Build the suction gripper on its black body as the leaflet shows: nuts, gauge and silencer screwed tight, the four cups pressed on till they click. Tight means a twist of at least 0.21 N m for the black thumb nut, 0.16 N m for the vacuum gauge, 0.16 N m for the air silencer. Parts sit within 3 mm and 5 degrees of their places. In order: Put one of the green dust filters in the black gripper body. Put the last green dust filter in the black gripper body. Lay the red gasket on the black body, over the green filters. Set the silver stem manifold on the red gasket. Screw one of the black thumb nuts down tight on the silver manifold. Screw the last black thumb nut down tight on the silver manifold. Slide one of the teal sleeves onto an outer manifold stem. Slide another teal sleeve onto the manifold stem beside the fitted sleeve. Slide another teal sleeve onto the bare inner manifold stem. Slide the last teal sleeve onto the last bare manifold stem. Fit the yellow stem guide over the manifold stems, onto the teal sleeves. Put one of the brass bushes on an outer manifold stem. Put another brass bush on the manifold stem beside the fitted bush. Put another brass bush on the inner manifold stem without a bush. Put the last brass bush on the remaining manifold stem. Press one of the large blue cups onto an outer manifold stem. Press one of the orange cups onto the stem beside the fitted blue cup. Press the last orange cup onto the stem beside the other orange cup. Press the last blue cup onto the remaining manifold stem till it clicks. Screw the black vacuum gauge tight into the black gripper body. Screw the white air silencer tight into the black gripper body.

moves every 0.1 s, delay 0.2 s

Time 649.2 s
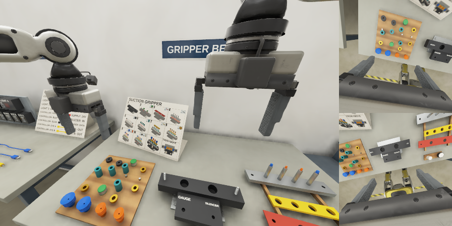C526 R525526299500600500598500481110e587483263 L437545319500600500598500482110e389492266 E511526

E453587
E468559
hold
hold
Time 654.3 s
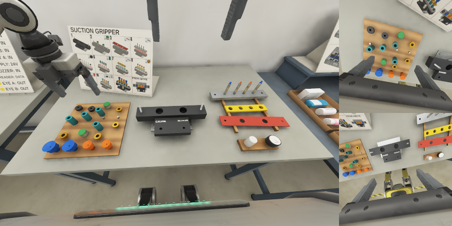C552 R508518309500600500600500505110e576475288 L420567327501600500600499505110e378514268 E497552

hold
R502495500500499500500 L500500504500500500493
R506491501500497500497 L501502508500500500474
R513495503500493500500 L502513514
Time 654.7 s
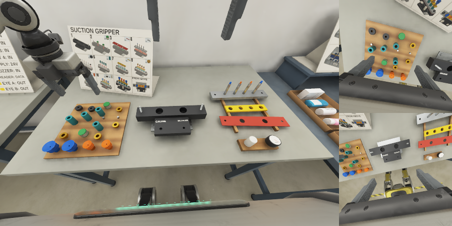C552 R508517309500600500600500506110e576475288 L420567328500600500600500506103e379513269 E497552

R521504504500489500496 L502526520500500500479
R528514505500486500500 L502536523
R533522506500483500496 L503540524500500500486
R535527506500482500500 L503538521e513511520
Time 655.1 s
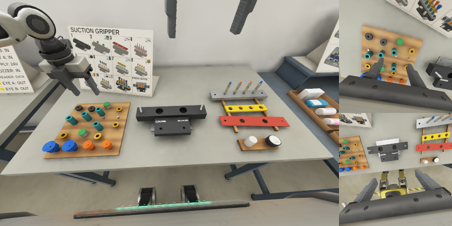C552 R517518310500600500598500521103e584479288 L421577335500600500600500506063e382516275 E497552

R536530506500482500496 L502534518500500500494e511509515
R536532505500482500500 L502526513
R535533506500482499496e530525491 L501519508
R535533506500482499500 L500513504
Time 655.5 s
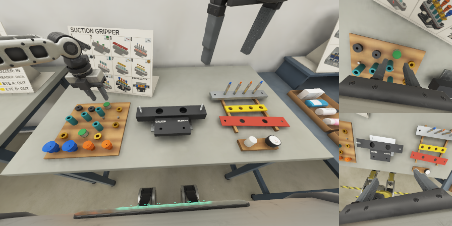C552 R532531313499600500588501547095e598490287 L422591343500600499600500506043e387521282 E497552

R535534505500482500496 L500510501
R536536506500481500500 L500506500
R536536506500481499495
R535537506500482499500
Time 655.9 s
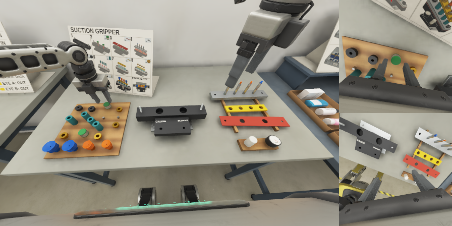C552 R547546316499600500572500569087e610502282 L422596344500600500600500506043e388523284 E497552

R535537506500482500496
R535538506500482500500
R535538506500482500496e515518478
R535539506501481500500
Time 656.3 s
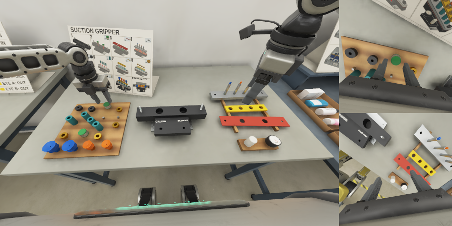C552 R563562318500600500551501586078e619514274 L422596344500600500600500506043e388523283 E497552

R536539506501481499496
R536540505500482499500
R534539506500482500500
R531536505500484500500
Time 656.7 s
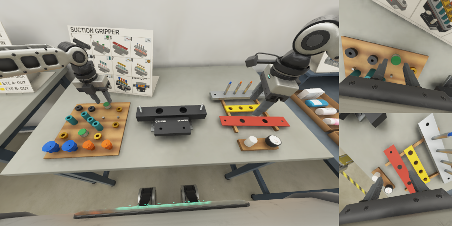C552 R578580321500600500525500597070e624521265 L422596344500600500600500506043e388523283 E497552

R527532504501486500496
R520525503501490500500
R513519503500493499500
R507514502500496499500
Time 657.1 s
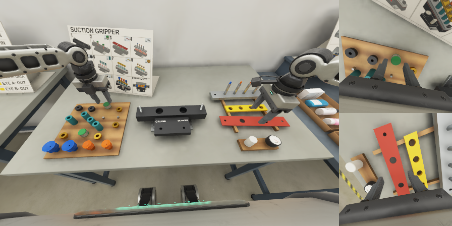C552 R590594323499600500505500600066e625525261 L422596344500600500600500506043e388523283 E497552

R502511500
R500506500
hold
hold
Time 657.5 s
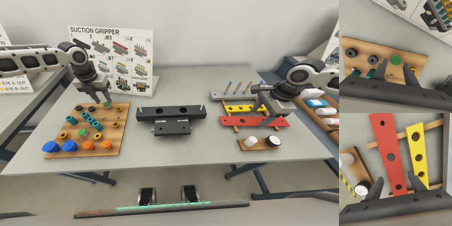C552 R592598323500600500501500600066e625526262 L422596344500600500600500506043e388523283 E497552

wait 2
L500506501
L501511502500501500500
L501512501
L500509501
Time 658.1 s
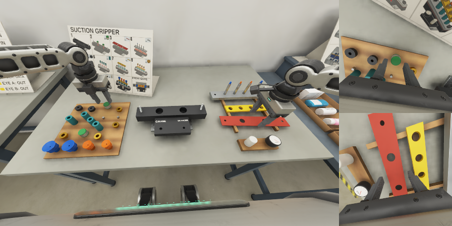C552 R592598323500600500501500600066e625526262 L422597345500600500600500505043e388524284 E497552

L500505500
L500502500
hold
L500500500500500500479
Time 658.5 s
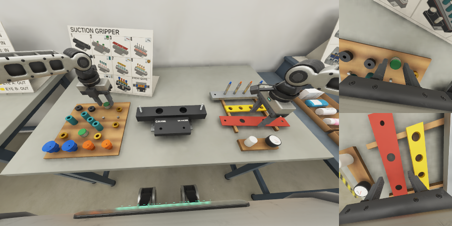C552 R592598323500600500501500600066e625526262 L422601345500600500600500505043e389525284 E497552

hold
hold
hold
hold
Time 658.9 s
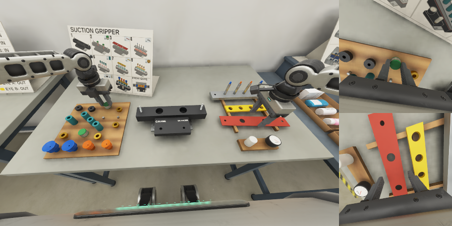C552 R592598323500600500501500600066e625526262 L422601345500600500600500505028e389525284 E497552

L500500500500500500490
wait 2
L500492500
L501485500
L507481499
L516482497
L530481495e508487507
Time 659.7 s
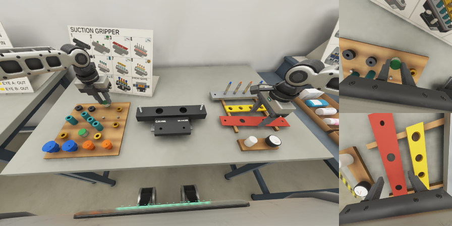C552 R592598323500600500501500600066e625526262 L423596344500600500600500505028e388523284 E497552

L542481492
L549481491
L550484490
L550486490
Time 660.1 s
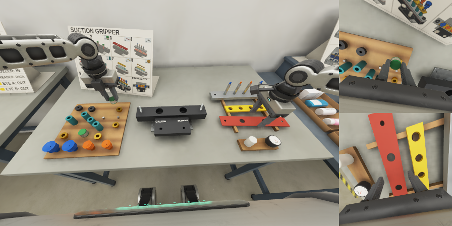C552 R592599323500600500501500600066e625526262 L440587342500600500600500505028e393518288 E497552

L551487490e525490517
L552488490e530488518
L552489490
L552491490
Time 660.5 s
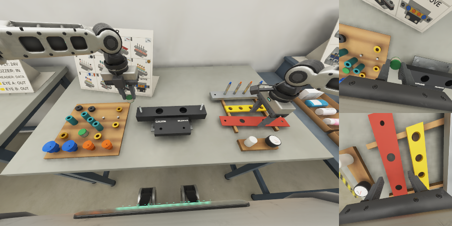C552 R592599323500600500501500600066e625526262 L459582338500600500600500505028e401516294 E497552

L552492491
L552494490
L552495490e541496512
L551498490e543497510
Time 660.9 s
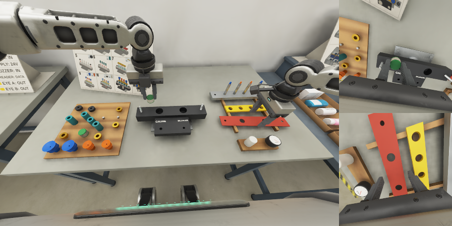C552 R592599323500600500501500600066e625526262 L485578333500600500600500505028e420513303 E497552

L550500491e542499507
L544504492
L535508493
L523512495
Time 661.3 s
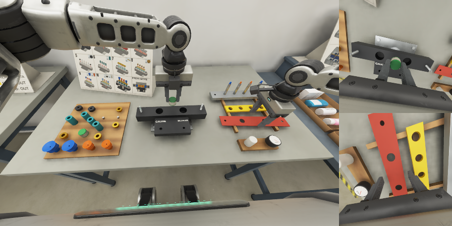C552 R591598323500600500501500600066e625526262 L506578329499600499600501505028e438512306 E497552

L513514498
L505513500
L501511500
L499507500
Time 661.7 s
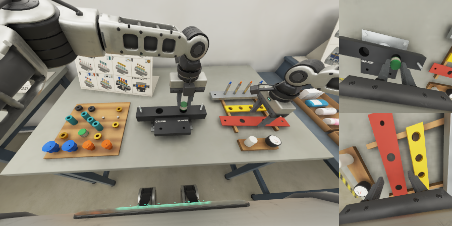C552 R591598323500600500501500600066e625526262 L513583328500600500600500505028e445516307 E497552

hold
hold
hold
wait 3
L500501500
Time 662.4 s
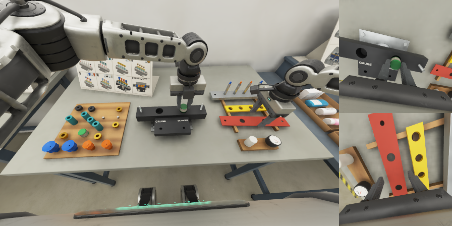C552 R592598323500600500501500600066e625526262 L513585328500600500600500505028e445517307 E497552

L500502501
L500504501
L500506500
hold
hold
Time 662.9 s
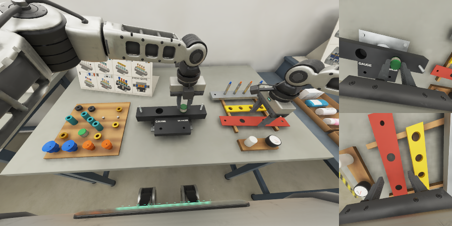C552 R592598323500600500501500600066e625526262 L512587328500600500600500505028e445518307 E497552

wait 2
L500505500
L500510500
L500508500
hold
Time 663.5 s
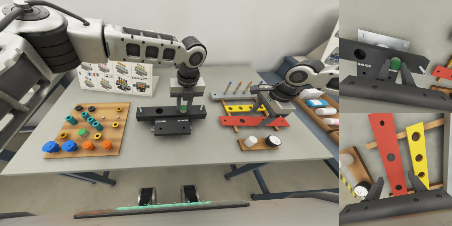C552 R592598323500600500501500600066e625526262 L512589328500600500600500505028e445519308 E497552

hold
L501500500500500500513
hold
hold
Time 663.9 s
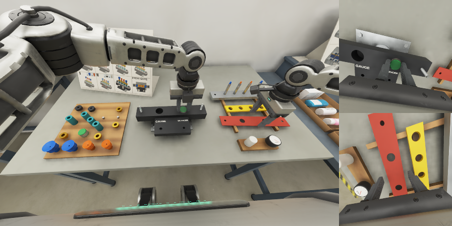C552 R592598323500600500501500600066e625526262 L513590328500600500600500505040e445520308 E497552

hold
L499499500
L499493500
L497486499
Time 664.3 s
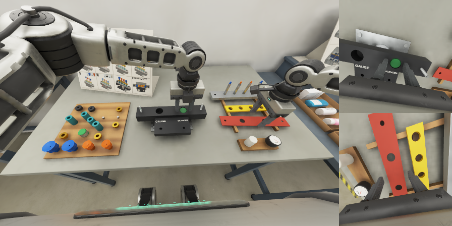C552 R592598323500600500501500600066e625526262 L513590328500600500600500505041e445520308 E497552

L488482497e486485498
L477482496
L465485494
L456487491
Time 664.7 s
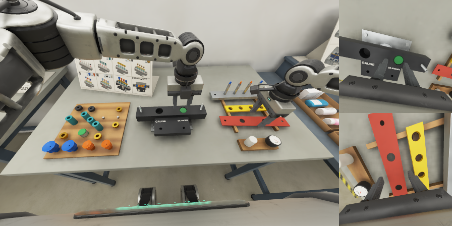C552 R591598323500600500501500600066e625526262 L507583327500600500600500505041e439514307 E497552

L450489490
L449492489e451491485
L449495489
L448497490
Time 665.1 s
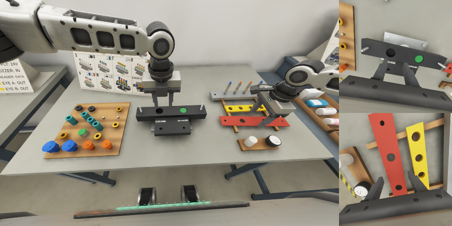C552 R592599323500600500501500600066e625526262 L487578323500600500600500505041e419511302 E497552

L447499490
L448500490
L449501490e460502469
L449502490e461503465
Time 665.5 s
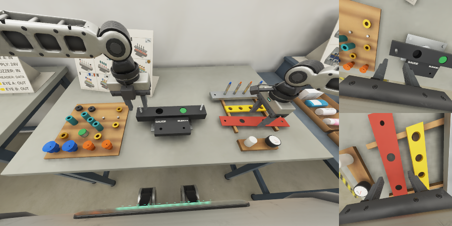C552 R592599323500600500501500600066e625526262 L465578318501600500600499505041e398512291 E497552

R500500500 L448504489e463506462
L448506489
L449507490
L450509490
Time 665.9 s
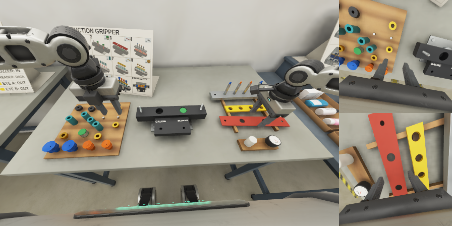C552 R592599323500600500501500600066e625526262 L442579314501600500600499505041e382514275 E497552

L450512490
L452515491
L459518492
L468520494
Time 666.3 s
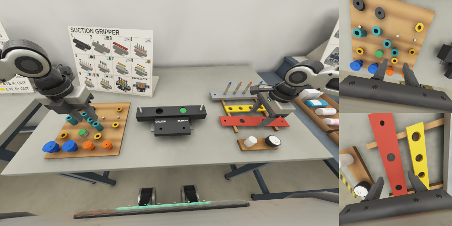C552 R592599323500600500501500600066e625526262 L421584309501600500600499505041e372521256 E497552

L479520496
L489518498
L496516499
L499512500
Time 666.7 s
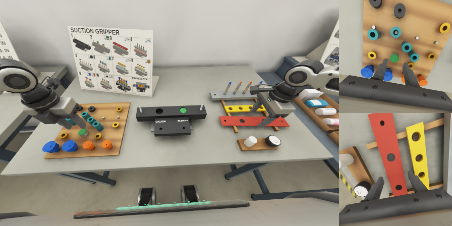C552 R592599323500600500501500600066e625526262 L411593307500600500600500505041e370524249 E497552

L500506500
hold
hold
hold
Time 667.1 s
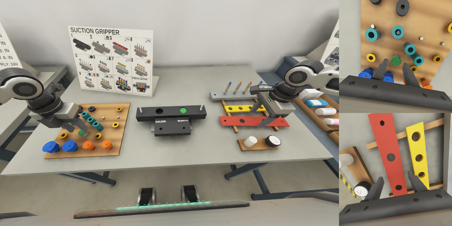C552 R592599323500600500501500600066e625526262 L410596307500600500600500505041e370525250 E497552

hold
L501506500
L501512500
L501512500
L500509500
L500505500501500500500
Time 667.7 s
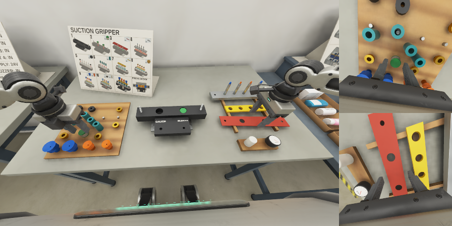C552 R592599323500600500501500600066e625526262 L411600307500600500600500505041e370526251 E497552

hold
hold
L500500500500499500480
hold
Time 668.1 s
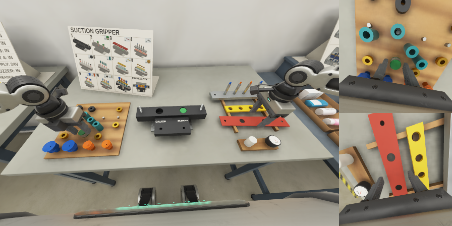C552 R591599323500600500501500600066e625526262 L411601307500600500600500505041e370526251 E497552

L500500500500500500500
hold
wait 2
L500490500500500500490
L502480500e500493497
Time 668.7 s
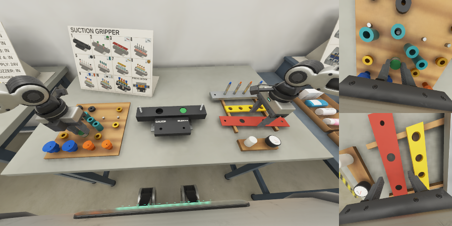C552 R592599323500600500501500600066e625526262 L411601307500600500600500505028e370526251 E497552

L508474501
L515472504
L527472507
L538472510
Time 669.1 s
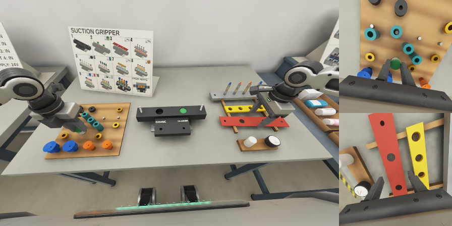C552 R592599323500600500501500600066e625526262 L413593308500600501600500505028e371524252 E497552

L545475512e516481538
L548478512
L550481513
L552485513
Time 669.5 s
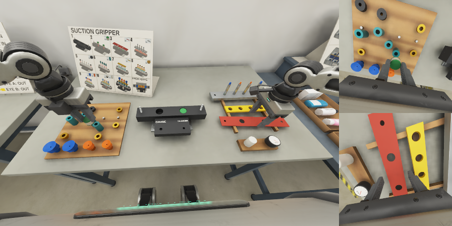C552 R592599323500600500501500600066e625526262 L427582311500600500600500505028e375518262 E497552

L552489513
L552491513e537487538
L553494513e541488536
L553496514e543493533
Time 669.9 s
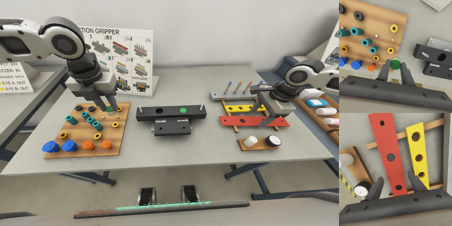C552 R591598323500600500501500600066e625526262 L452574318499600500600501505028e392510285 E497552

L552501513e543498529
L550506513e543501525
L542511511
L532515508
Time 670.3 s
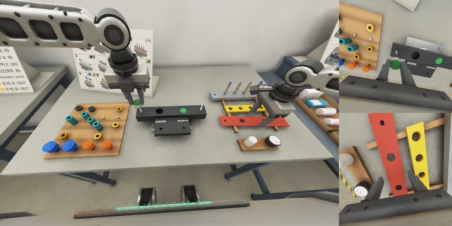C552 R592599323500600500501500600066e625526262 L475574323499600500600501505028e411508298 E497552

L520518505
L510519503
L504517502
L501513501
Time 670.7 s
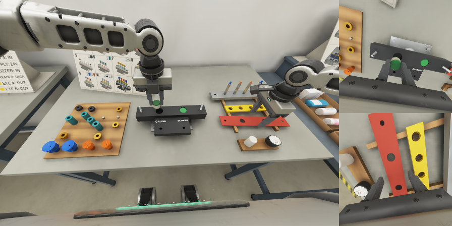C552 R591599323500600500501500600066e625526262 L487580326500600500600500505028e421512303 E497552

L500507500
hold
hold
hold
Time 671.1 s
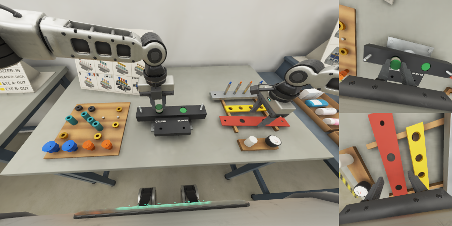C552 R592598323500600500501500600066e625526262 L488585327500600500600500505028e421514304 E497552

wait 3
R500506500 L500502500
R499511500 L500505500
R499512500 L500506500
R500510500 L500505500
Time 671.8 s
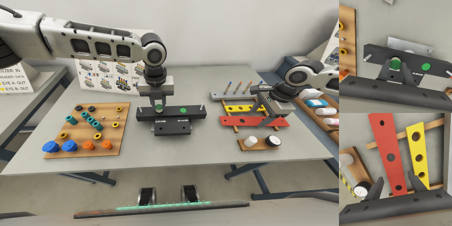C552 R591600323500600500501500600066e625526262 L488586327500600500600500505028e421515304 E497552

hold
hold
R500500500500500501476
hold
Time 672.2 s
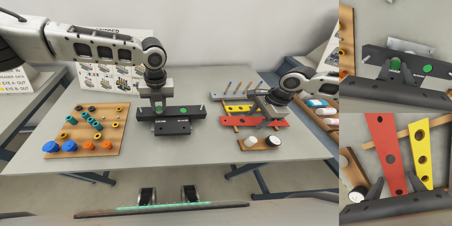C552 R591604323500600500501500600066e625527263 L488587327500600500600500505028e421516304 E497552

hold
hold
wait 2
R500500500500500500490 L500505500
L500509500
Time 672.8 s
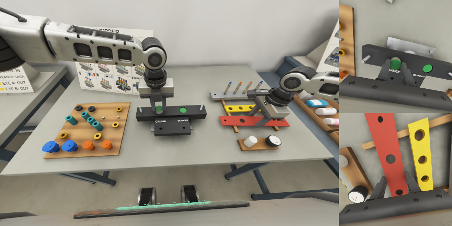C552 R591604323499600500501500600049e625527263 L488587327500600500600500505028e421516304 E497552

L500508500
hold
hold
hold
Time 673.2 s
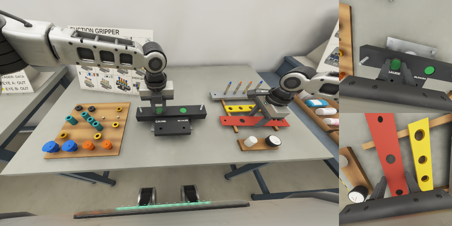C552 R591604323499600500501500600049e625527263 L488590327500600500600500505028e421517304 E497552

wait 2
R499488500 L500500500500500500513
R497476500 L500498500
R491468500 L499490500e500492499
R483465501 L496482501e496488497
R471463502500499500500 L489478501e489487494
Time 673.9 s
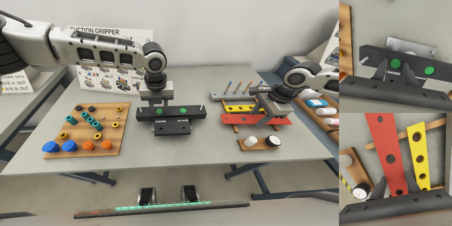C552 R590597323499600500501500600049e625525262 L488589327500600500600500505041e421516304 E497552

R461464502e492486520 L481476503
R455467502500499500500e489482525 L469476505
R451471502 L459478506
R449476502500499500500 L453482507
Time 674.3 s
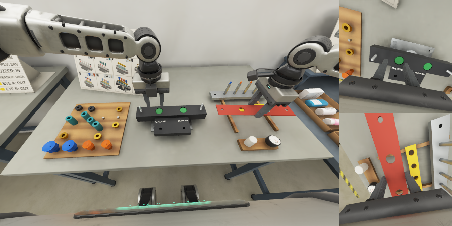C552 R577581324500600500500500600049e622520269 L482580328500600501600500505041e414511300 E497552

R447479503 L451486507
R446482503500499501500e471482536 L449490508
R446484503499499501500e468483535 L448494508
R445487503500499501500e463484534 L448498508
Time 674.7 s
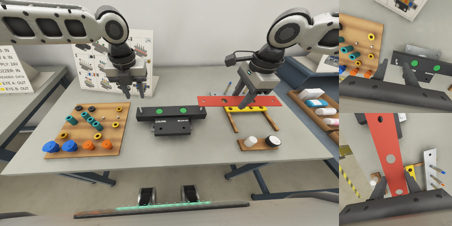C552 R554571325500600500499500600049e611512285 L461572331500600501600500505041e398510291 E497552

R444491503500498501500e461487532 L448500508
R444494503e457489530 L448504508
R444498503500499500500e455493528 L449507508
R446504503500499500500e454497525 L450512508
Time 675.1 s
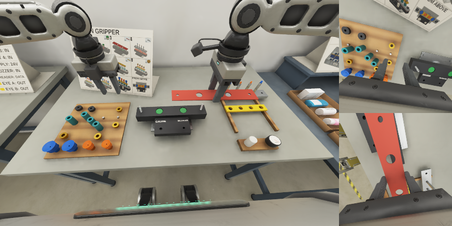C552 R530566326499600500497500600049e594506299 L438571334500600500600500505041e387512281 E497552

R449510503500499501500e456502521 L451517507
R459515502e464505515 L457523506
R470520502 L463526506
R482523502 L472530505
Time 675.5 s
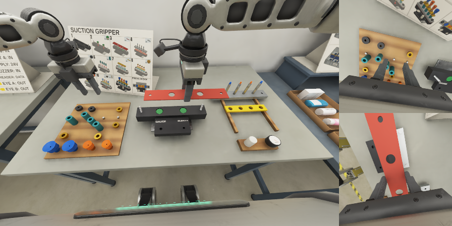C552 R508569327500600499496501600049e575507308 L417578337500600500600500505041e381517274 E497552

R490523501500499500500 L480532504
R496519500 L489529502e500507501
R499514500 L495524500
L499517500
